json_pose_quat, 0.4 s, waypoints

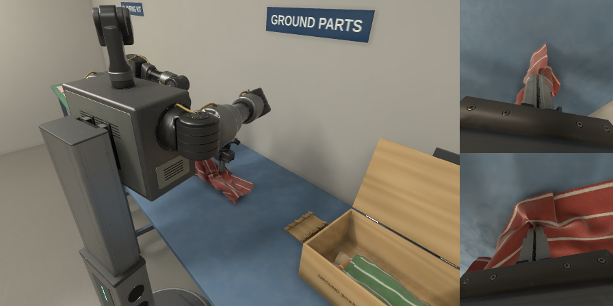R 511 50 51, 0 14 -99, 0 -99 -14, 2. L 442 192 172, -1 -14 -99, 100 1 -1, 2. Base. Camera -370 -711 803, 68 54 -49, 62 -79 -1
{"right": {"position": [0.511, 0.050, 0.051], "rotation": [0.069, -0.998, 0.001, 0.002], "gripper": 0.002}, "left": {"position": [0.442, 0.192, 0.172], "rotation": [0.046, 0.703, 0.708, -0.052], "gripper": 0.002}, "base": [0.000, 0.000, 0.000]}

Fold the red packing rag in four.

{"right": {"rotation": [0.068, -0.998, 0.002, 0.002], "gripper": 0.028}, "left": {"position": [0.441, 0.192, 0.173], "gripper": 0.000}}
